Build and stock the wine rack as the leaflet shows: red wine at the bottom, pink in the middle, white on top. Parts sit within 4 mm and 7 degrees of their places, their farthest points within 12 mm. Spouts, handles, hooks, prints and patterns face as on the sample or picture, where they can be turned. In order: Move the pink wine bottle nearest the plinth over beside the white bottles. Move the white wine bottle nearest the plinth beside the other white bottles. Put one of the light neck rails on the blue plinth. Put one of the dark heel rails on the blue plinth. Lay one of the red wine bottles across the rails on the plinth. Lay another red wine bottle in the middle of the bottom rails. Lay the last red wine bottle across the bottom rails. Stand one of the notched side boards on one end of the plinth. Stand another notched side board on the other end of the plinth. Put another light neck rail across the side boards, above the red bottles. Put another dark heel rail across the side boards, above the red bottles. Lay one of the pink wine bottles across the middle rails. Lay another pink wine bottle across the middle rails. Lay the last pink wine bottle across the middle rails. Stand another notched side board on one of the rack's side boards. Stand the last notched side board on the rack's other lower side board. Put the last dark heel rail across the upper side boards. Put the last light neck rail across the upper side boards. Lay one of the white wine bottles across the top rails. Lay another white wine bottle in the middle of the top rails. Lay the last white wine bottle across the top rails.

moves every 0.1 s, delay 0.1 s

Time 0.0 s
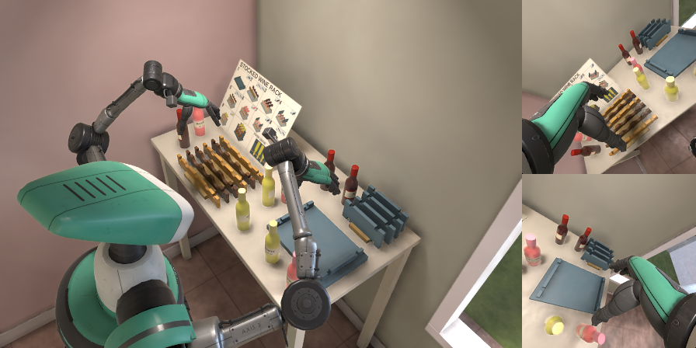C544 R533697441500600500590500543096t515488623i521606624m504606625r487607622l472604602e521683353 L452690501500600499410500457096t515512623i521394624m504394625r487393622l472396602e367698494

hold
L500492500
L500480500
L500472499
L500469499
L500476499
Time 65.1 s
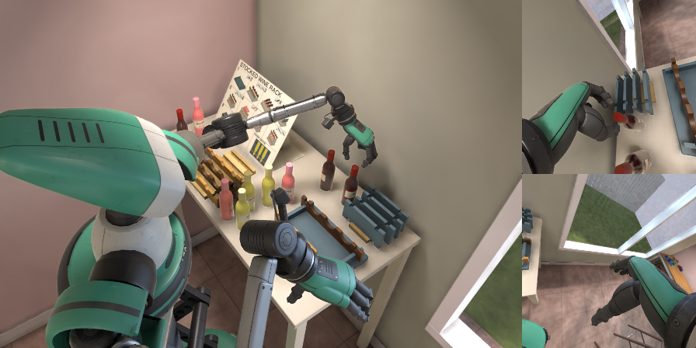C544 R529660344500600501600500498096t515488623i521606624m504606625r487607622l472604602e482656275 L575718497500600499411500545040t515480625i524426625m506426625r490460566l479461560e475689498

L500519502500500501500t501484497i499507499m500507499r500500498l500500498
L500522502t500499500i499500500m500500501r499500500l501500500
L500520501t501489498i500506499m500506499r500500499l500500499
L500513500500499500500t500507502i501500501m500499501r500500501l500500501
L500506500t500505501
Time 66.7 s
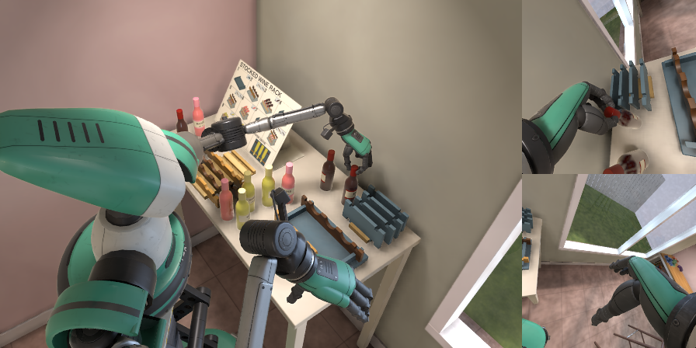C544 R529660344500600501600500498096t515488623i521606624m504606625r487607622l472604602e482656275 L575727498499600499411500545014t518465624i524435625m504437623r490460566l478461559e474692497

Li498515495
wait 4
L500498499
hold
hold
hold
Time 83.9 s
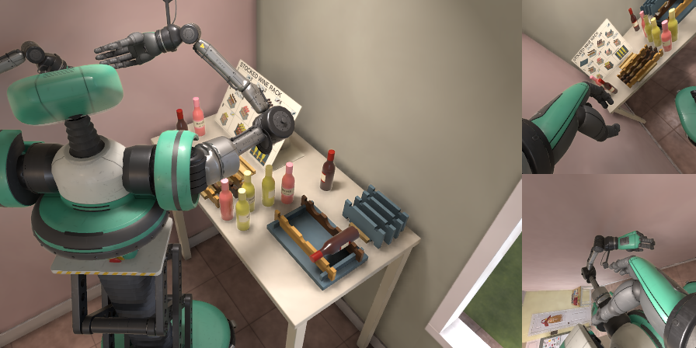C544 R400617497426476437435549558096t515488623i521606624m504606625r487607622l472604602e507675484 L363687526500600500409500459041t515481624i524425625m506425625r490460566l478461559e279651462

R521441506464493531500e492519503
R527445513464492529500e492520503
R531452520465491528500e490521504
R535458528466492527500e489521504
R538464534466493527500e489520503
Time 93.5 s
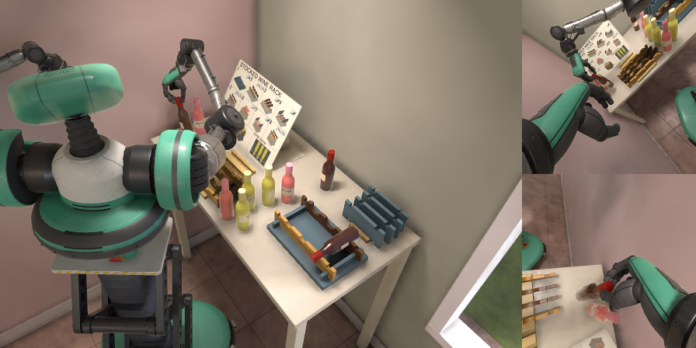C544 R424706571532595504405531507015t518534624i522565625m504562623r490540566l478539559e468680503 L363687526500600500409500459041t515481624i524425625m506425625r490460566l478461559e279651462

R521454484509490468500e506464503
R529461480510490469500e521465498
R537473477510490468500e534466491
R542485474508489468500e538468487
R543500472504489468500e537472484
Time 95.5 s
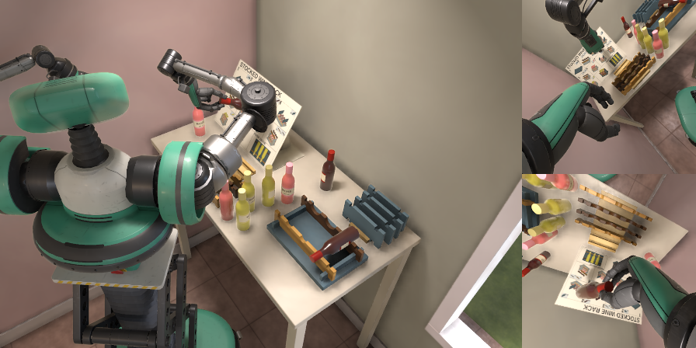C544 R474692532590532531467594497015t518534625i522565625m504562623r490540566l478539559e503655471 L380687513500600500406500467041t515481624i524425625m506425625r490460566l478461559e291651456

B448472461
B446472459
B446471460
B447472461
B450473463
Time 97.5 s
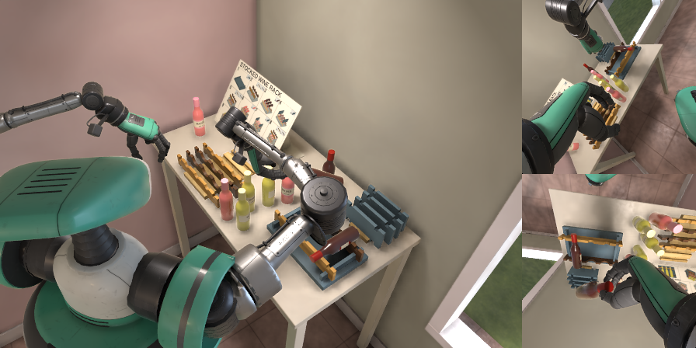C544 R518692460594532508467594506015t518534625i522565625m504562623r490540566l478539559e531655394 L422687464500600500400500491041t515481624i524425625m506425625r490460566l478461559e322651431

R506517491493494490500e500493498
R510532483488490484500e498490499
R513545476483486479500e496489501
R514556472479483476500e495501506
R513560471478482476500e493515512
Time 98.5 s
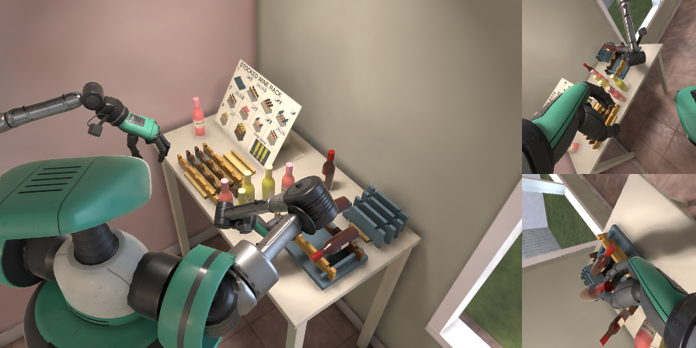C544 R527733442587488548536582456015t518533625i522564625m504562623r490540566l478539559e525664401 L422687464500600500400500491041t515481624i524425625m506425625r490460566l478461559e322651431

Re499504501
hold
hold
R500505499499500501500
R501511498499498501500
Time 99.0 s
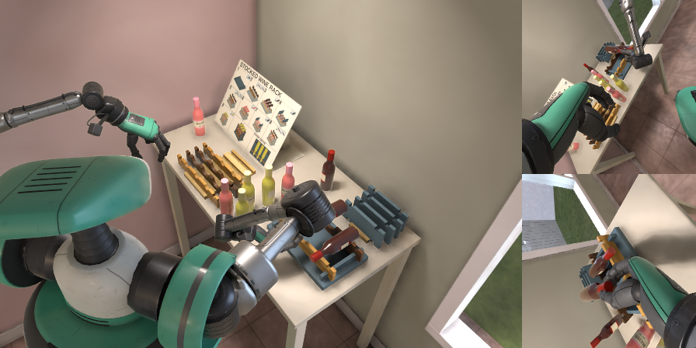C544 R527736441585488551538580454015t518533625i522564625m504562623r490540566l478539559e525666401 L422687464500600500400500491041t515481624i524425625m506425625r490460566l478461559e322651431

R502518498498496502500
R502522498497496503500
R502523498498496503500
R501521498499497502500
R501517499
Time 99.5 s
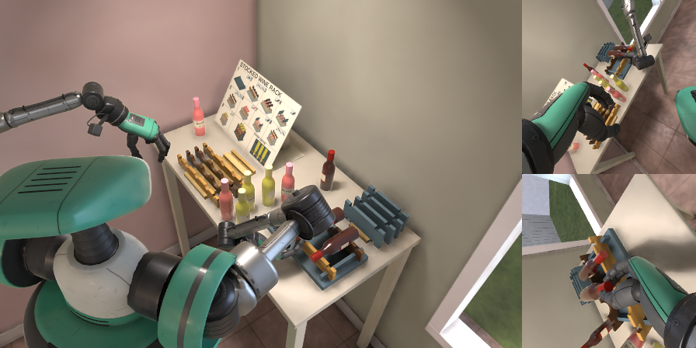C544 R528746441583493556538580454015t518533625i522564625m504562623r490540566l478539559e525671401 L422687464500600500400500491041t515481624i524425625m506425625r490460566l478461559e322651431

R500512500
R500508500500500500500
R500505500
hold
R499501499
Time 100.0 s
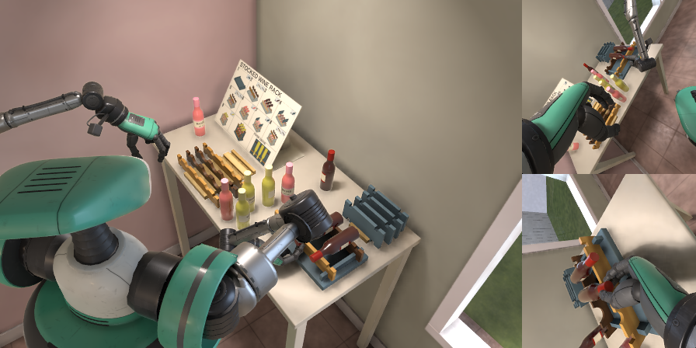C544 R528751441582494556538580454015t518534625i522565625m504562623r490540566l478539559e524673402 L422687464500600500400500491041t515481624i524425625m506425625r490460566l478461559e322651431

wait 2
R500501500t500523492i499489497m501489495
R499501501t500508498i500496499m500496499
Rt500499500i500501500m500501500
R500500500t500499500i500501500m500502500
Rt499499500i499502500m500503500
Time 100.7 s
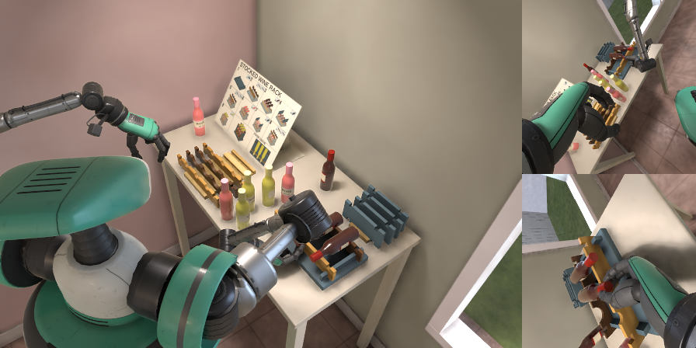C544 R528751441582494556538580454018t519531625i523566625m504563623r490540566l478539559e524674402 L422687464500600500400500491041t515481624i524425625m506425625r490460566l478461559e322651431

Rt499499500i499502500m500503500
Rt499494499i500506500m500506501
Rt497485498i501511500m501511501
Rt497488499i501509500m501509501
Rt498493500i501504500m502505501
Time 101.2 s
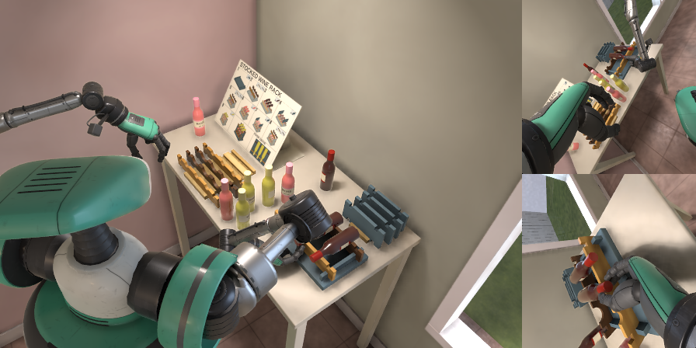C544 R528751441582494556538580454040t517520624i523576625m505572624r490540566l478539559e524674402 L422687464500600500400500491041t515481624i524425625m506425625r490460566l478461559e322651431

R500500499m501503501
R497500497t499500500i501498500m501503501
R493499494t499500500
R488495491500501501500m500501500
R485488489500504503500
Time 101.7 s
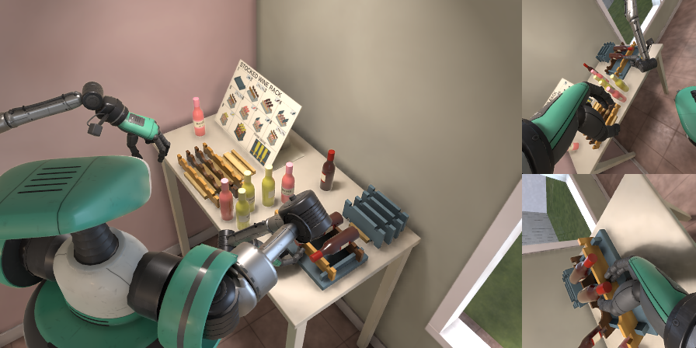C544 R525751439583494556537580453042t515518624i524575625m506576625r490540566l478539559e524674402 L422687464500600500400500491041t515481624i524425625m506425625r490460566l478461559e322651431

R487476489500511509500m500499500
R492464492500517515500
R499457497501522519500e520472481
R504456501502525520500
R507459506503526520500
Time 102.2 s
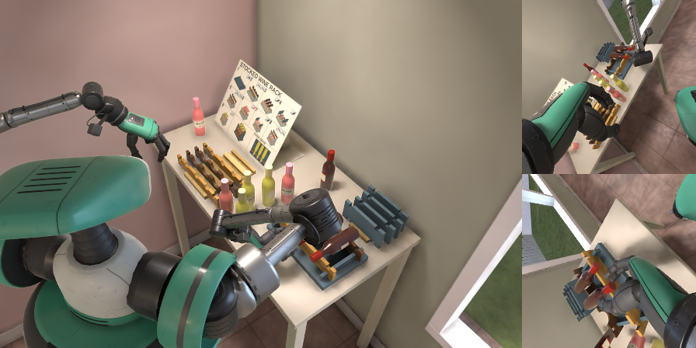C544 R522737434593514534506585448042t515518624i524575625m506575625r490540566l478539559e532663395 L422687464500600500400500491041t515481624i524425625m506425625r490460566l478461559e322651431

R509465508504524519500
R508474508503518514500
R505484506502512509500
R502492503501507504500
R501497501
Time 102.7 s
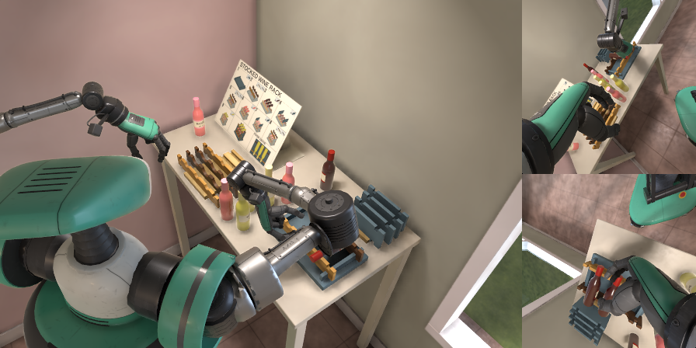C544 R525724436592538504467584457042t515518624i524575625m506575625r490540566l478539559e537659388 L422687464500600500400500491041t515481624i524425625m506425625r490460566l478461559e322651431

hold
hold
B502500500
B508501501
B518503501
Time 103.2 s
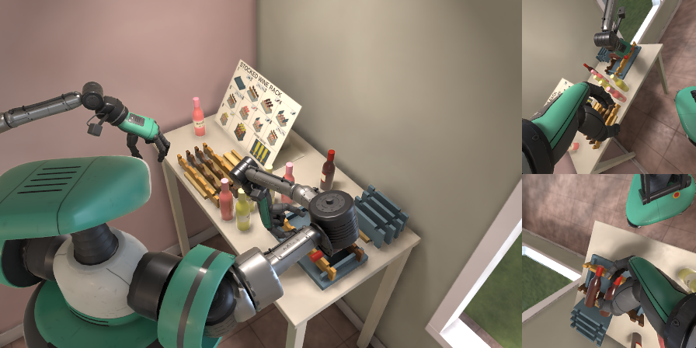C544 R526723438593537504468584457042t515518624i524575625m506575625r490540566l478539559e537659389 L422687465500600501400500491041t515481624i524425625m506425625r490460566l478461559e322651432

B527504502
B533505502
B536505503
B536505503
B533505503
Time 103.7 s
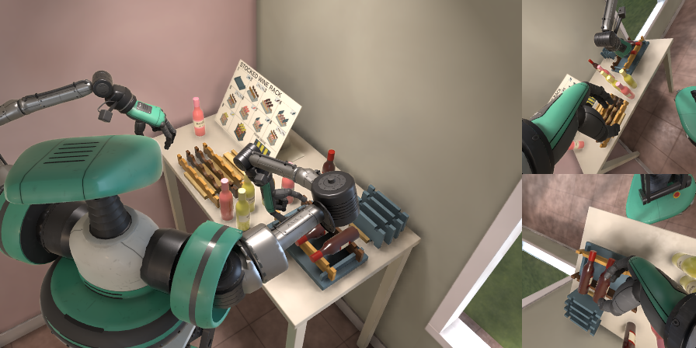C544 R529724457593538504468584456042t515518624i524575625m506575625r490540566l478539559e540659407 L425687484500600500401500490041t515481624i524425625m506425625r490460566l478461559e325651447

B527504502
B519503501
B510501501
hold
hold
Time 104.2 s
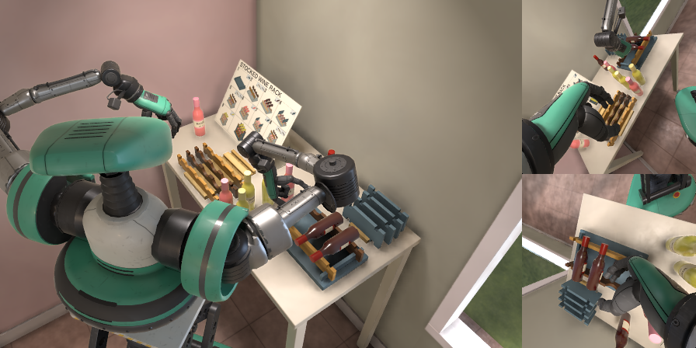C544 R530724464593538505468584456042t515518624i524575625m506575625r490540566l478539559e542659416 L426687490500600500401500490041t515481624i524425625m506425625r490460566l478461559e326651455

hold
hold
hold
R503496505501504503500
R506491508503510507500
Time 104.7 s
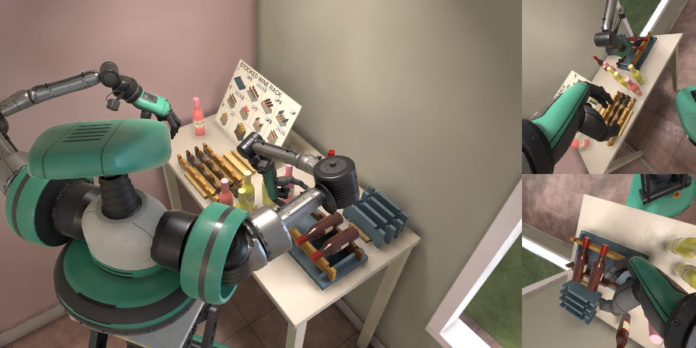C544 R530723464592540502464584459042t515518624i524575625m506575625r490540566l478539559e542659415 L426687490500600500401500490041t515481624i524425625m506425625r490460566l478461559e326651455

R510484513506518513500
R514480518509524517500
R518479524511528519500
R521481528512530519500
R522485530513530518500
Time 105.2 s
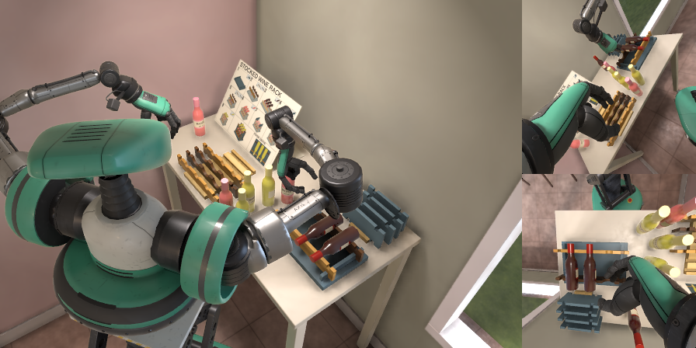C544 R537715474569567473430571497042t515518624i524575625m506575625r490540566l478539559e544659412 L426687490500600500401500490041t515481624i524425625m506425625r490460566l478461559e326651455

R523488531515530517500e500501502
R523492533516530516500e499502501
R524494535517531515500e498504503
R524497536517531514500e497506505
R524499538518532512500
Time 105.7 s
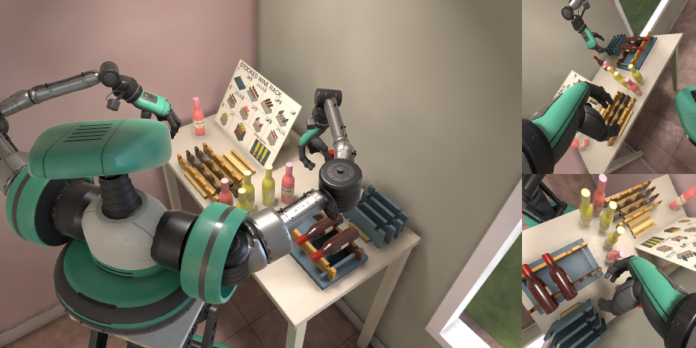C544 R547712490534588468426546549042t515518624i524575625m506575625r490540566l478539559e543661414 L426687490500600500401500490041t515481624i524425625m506425625r490460566l478461559e326650455

R524503539519532511500
R524505539520532510500
R522507538521531509500
R520508536520529507500
R516507529516523505500
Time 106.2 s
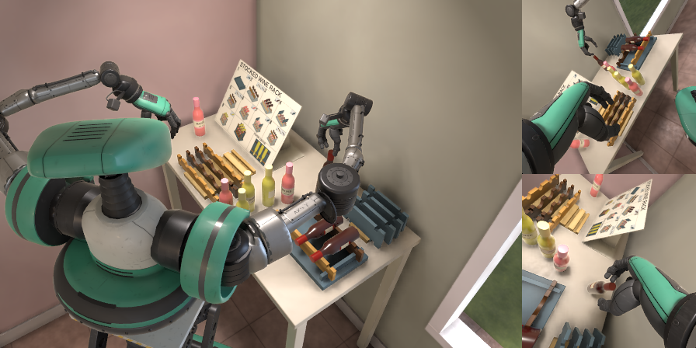C544 R558715512502600492466508594042t515518624i524575625m506575625r490540566l478539559e543667415 L426687490500600500401500490041t515481624i524425625m506425625r490460566l478461559e326650455

R510505520511516503500
R504503510506508501500
R501501504
R499500501501500499500
R499500500
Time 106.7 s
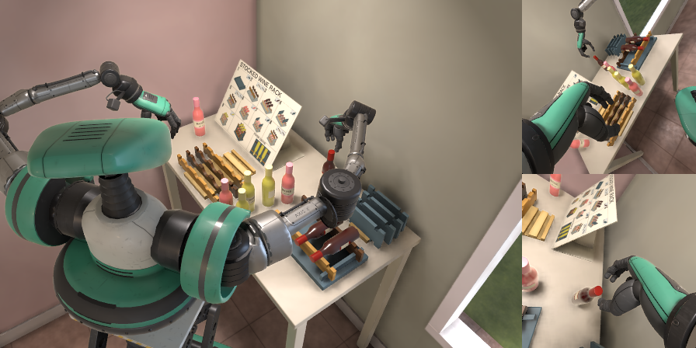C544 R560716516500600500476500597042t515518624i524575625m506575625r490540566l478539559e543669414 L426687490500600500401500490041t515481624i524425625m506425625r490460566l478461559e326650455

hold
hold
hold
R500506498t500501500i500499500m500499500
R499512497t501509499i500496500m500496500r500500499e503502496
R500519496500500501500t500502500i500499500m500498500r499500500e503505497
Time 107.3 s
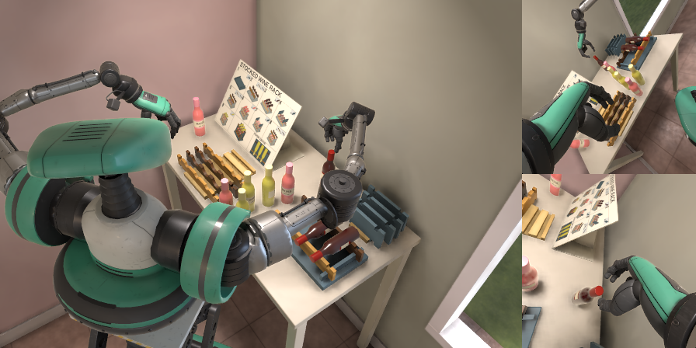C544 R560719515500600499475501597039t515520624i524574625m506574625r490540566l478539559e544669413 L426687490500600500401500490041t515481624i524425625m506425625r490460566l478461559e326650455

R500522497t500506499i500497500m500497500r500501500e502508499
R500521498t501517496i499491499m500491498r500501498l500500498
R500514500t500503500i500499500m500498500r501500500l501500500
R500507500t501511498i499494499m500494499r500500498l501500499
Rt499489502i500504500m500504501r500500502l500500501
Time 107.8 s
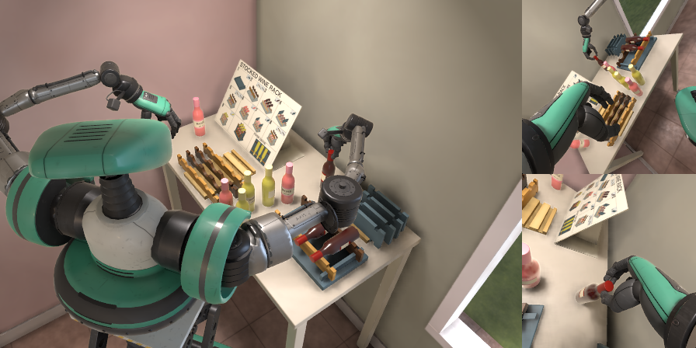C544 R560728514499600500475500597020t516532623i523568625m506567624r490540565l479539559e544673413 L426687490500600500401500490041t515481624i524425625m506425625r490460566l478461559e326651455

Rt499491502i500503501l500500501
Rm500505501
Rm500502501
Rt500499500
Rt502516500i498493501m497493502
Rt504526495i498485496m498486495
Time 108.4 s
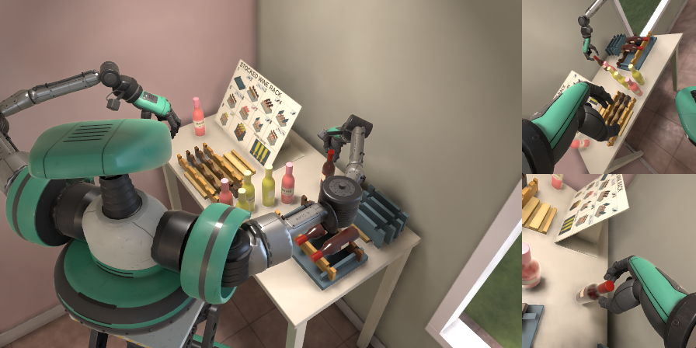C544 R560728514500600500475500597034t515522625i523572626m506572626r490541566l479539560e544673412 L426687490500600500401500490041t515481624i524425625m506425625r490460566l478461559e326651455

Rt504527494m499486495
Rt505530489i499485496m500486494
Rt503531486i499486495m501487493
Ri500486495
Rt501528487i499484495m501487493
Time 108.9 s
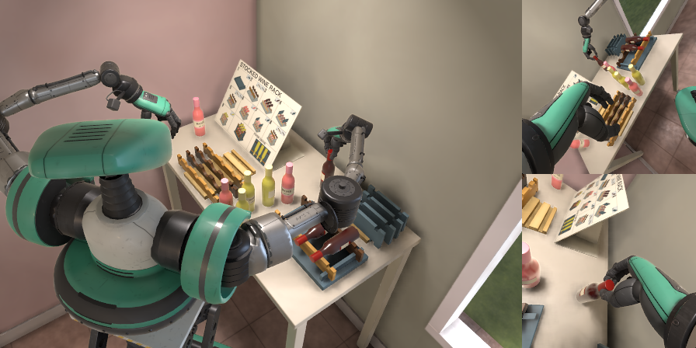C544 R560728514500600500475500597014t519537624i523568625m504564624r490541566l479539560e544673412 L426687490500600500401500490041t515481624i524425625m506425625r490460566l478461559e326651455

hold
Ri498483495
Rt500527488
hold
hold
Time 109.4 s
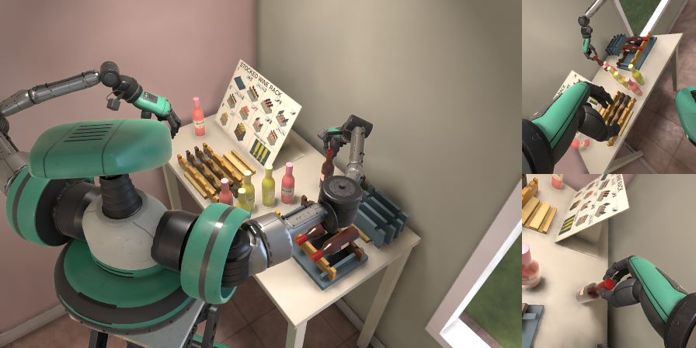C544 R560728514500600500475500597013t520537624i525568626m503563623r490541566l479539560e544673412 L426687490500600500401500490041t515481624i524425625m506425625r490460566l478461559e326651455

hold
hold
R499498499
hold
hold
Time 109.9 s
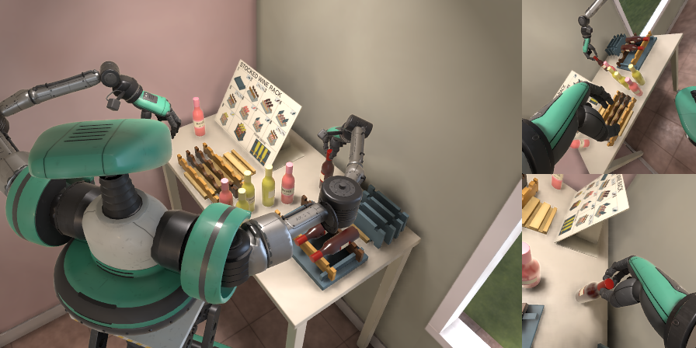C544 R560728514500600500475500597012t520537624i525568626m503562623r490541566l479539560e544673412 L426687490500600500401500490041t515481624i524425625m506425625r490460566l478461559e326651455

hold
R500494500
R500489500
R499480500502497497500
R497475501504493494500
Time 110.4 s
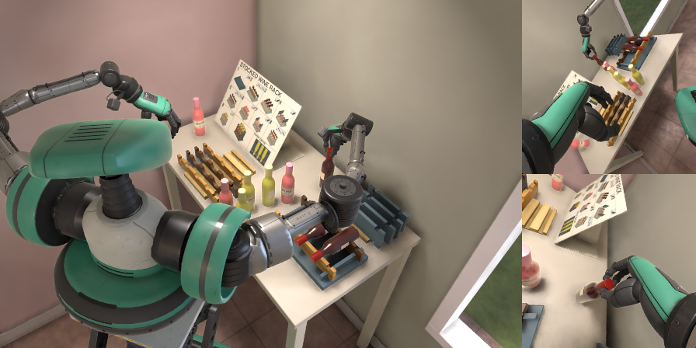C544 R560724514501600500474500597012t520537624i525568626m503562623r490541566l479539560e545671412 L426687490500600500401500490041t515481624i524425625m506425625r490460566l478461559e326651455

R494475501507486489500
R492481500510480484500
R488487496511477479500
R485492490510477477500e513495475
R482494484508477476500e513494472
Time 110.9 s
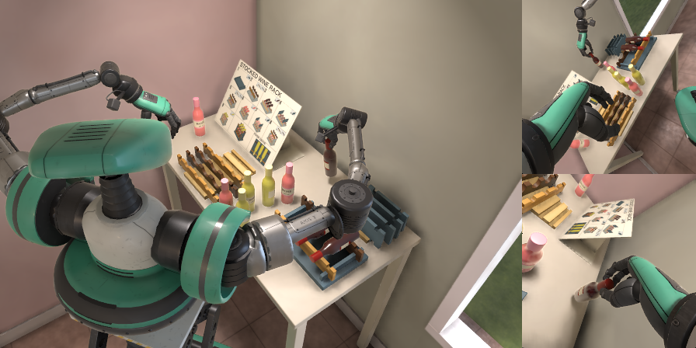C544 R555715513530593523440500580012t520537624i525568626m503562623r490541566l479539560e550669403 L426687490500600500401500490041t515481624i524425625m506425625r490460566l478461559e326651455

R480496480507477475500e512494471
R477500475506478473500
R475501471504480472500
R473504467502481471500
R472507463501483470500
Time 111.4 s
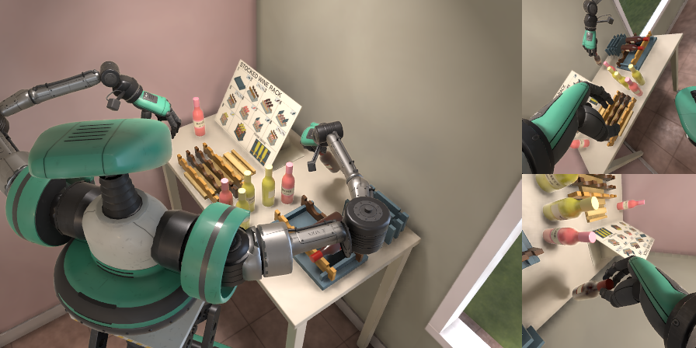C544 R545715500557568545422530555012t520538624i525568626m503561623r490541566l479539560e555667388 L426687490500600500401500490041t515481624i524425625m506425625r490460566l478461559e326651455

R471511460500484469500
R471513458499486468500
R471516455498488467500
R471519453498490467500
R471522452497492466500e500509500
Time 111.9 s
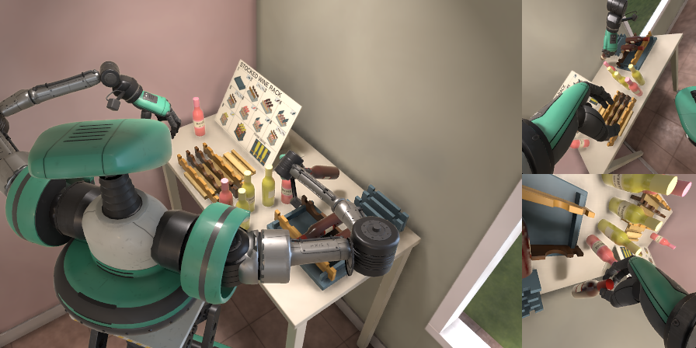C544 R531722478574531559440571537012t520537624i525568626m503561623r490541566l479539560e557670377 L426687490500600500401500490041t515481624i524425625m506425625r490460566l478461559e326651455

R471525452497494466500e498512513
R473528452497496466500e495518526
R475529454497498468500
R481523464497500474500
R487516476498500482500
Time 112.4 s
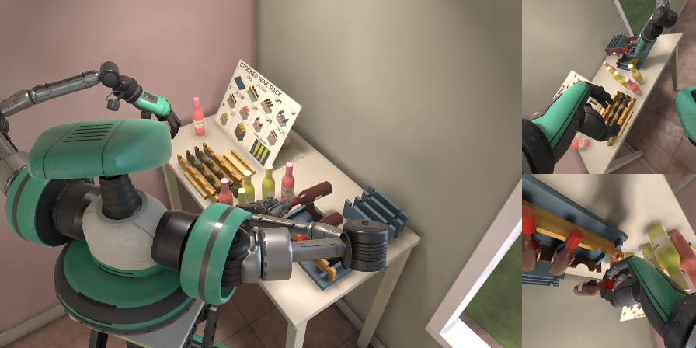C544 R519733457578495563482594530012t520537624i525568625m503561623r490541566l479539560e554679388 L426687490500600500401500490041t515481624i524425625m506425625r490460566l478461559e326651455

R494509488499501490500
hold
R500500499
hold
R500500500
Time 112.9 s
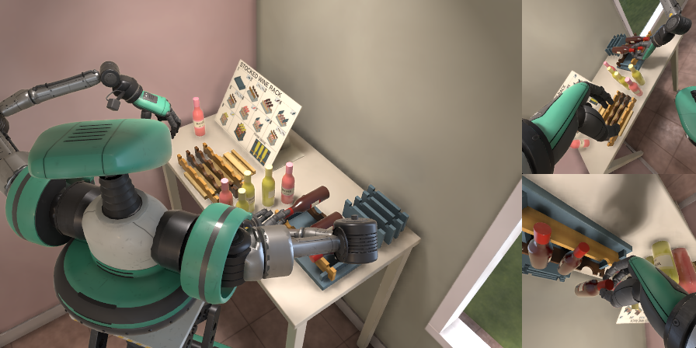C544 R518735454578491562487595529012t520537624i525568625m503561623r490541566l479539560e552682392 L426687490500600500401500490041t515481624i524425625m506425625r490460566l478461559e326651455

R500505501
R500511501
R500518500499501500500
R501523500499501501500
R501523501499501501500
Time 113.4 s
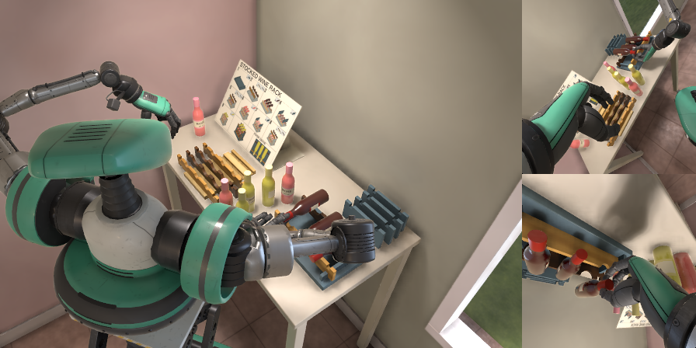C544 R518743455578493562487595528012t520537624i525568625m503561623r490541566l479539560e551685394 L426687490500600500401500490041t515481624i524425625m506425625r490460566l478461559e326651455

R500520501499501501500
R500515500
R500512499
R500508500
R500506499
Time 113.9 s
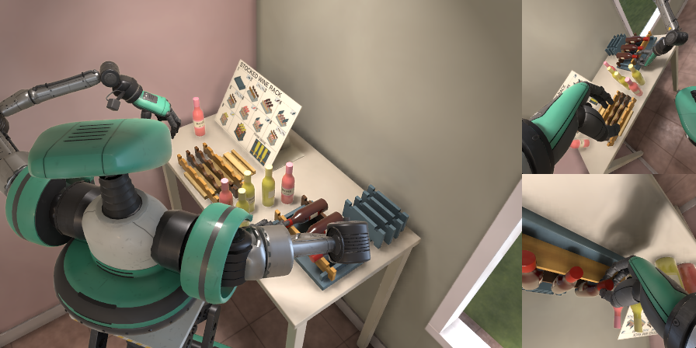C544 R518750455579494561486595527012t519537624i525567625m503561623r490541566l479539560e550688396 L426687490500600500401500490041t515481624i524425625m506425625r490460566l478461559e326651455

hold
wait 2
R500500501t500514495i498492498m501495498
R500499502t500499500i500499500m500499500
R500499501i500501500m500501500
R500500501t500499500i500502500m500502500
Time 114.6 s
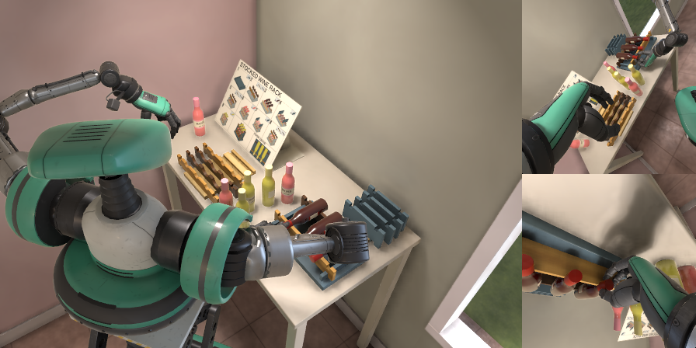C544 R518750455579494561486595527016t520534625i526568625m503562623r490541566l479539560e549689396 L426687490500600500401500490041t515481624i524425625m506425625r490460566l478461559e326651455

R501502500t500499500i500503500m500503500
Rt500498500i500503500m500503500
R501502499t498487499i499510500m500511501
Rt496482499i499514500m502513502
Rt496486500i499514500m502510502
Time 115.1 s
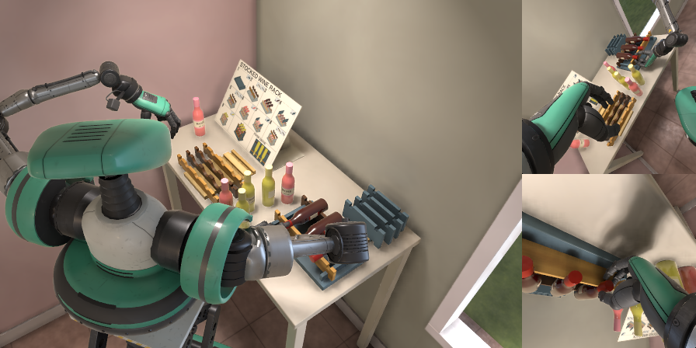C544 R518751455579494561486595527035t518524624i525576625m503572624r490541566l479539560e549689396 L426687490500600500401500490041t515481624i524425625m506425625r490460566l478461559e326651455

Rt497494500i498510500m503503501
Rt499500500
R499499499t499508500i500495500m501496500
R496499497i501488500m500491500e498499505
R491497492t500510500m500490500
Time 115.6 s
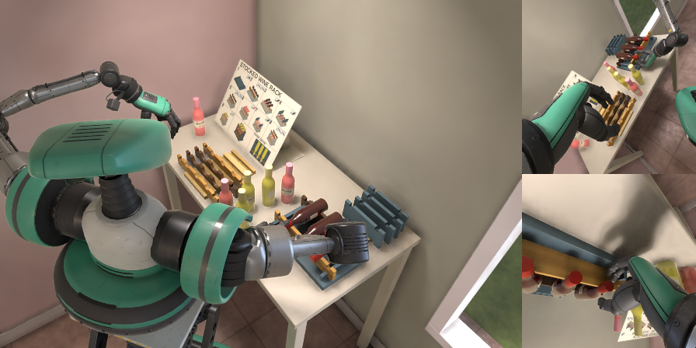C544 R518751454579494561486595527038t515523625i524579625m506572625r490541566l479539560e549689396 L426687490500600500401500490041t515481624i524425625m506425625r490460566l478461559e326651455

R486492485499501501500t500504500i500488500m500495500
R488483479497505503500t500504500i500490500m500496500
R499470478495512506500t500502499i499500500m500498499r500500499
R516463482493518509500t500509498i499499500m500494499r500500498l500500498
R531463491491524512500t501510497i499499499m500495498r500500497
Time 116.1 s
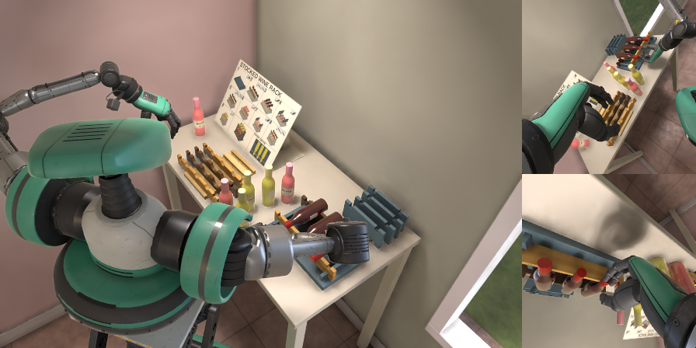C544 R518739444589507546481596522019t515532623i523569625m506563625r490541565l479539559e551686393 L426687490500600500401500490041t515481624i524425625m506425625r490460566l478461559e326651455

R542468500491529514500t500499500i500495500m500500501r500500501l500500501
R547475507492531516500t500498501i500499500m500501501r500500501l500500501
R549481512494531517500t500507498i500495499m500497499r500500499l500500499
R550485515496531518500t500497501i501500500m500501500r500500501l501500500
R551489517499532518500i501499500m500502500r500500501l500500501
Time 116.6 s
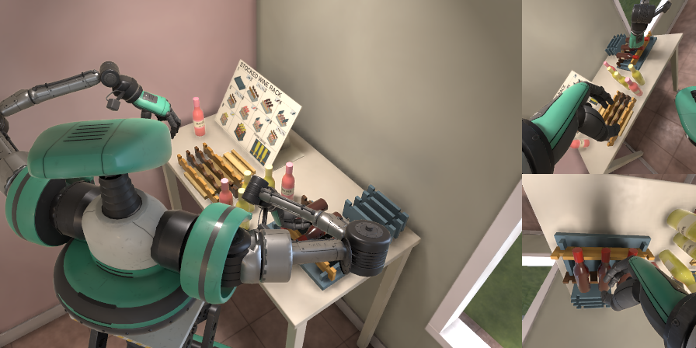C544 R540729446594534498468591524010t516537622i523564624m506560624r490541565l479539558e556676383 L426687490500600500401500490041t515481624i524425625m506425625r490460566l478461559e326651455

R550492518501532519500e501488499
R550494519503532518500e500492504
R549495520505531518500e499497507
R549498519507532517500e499498507
R548499519510532516500e498500510
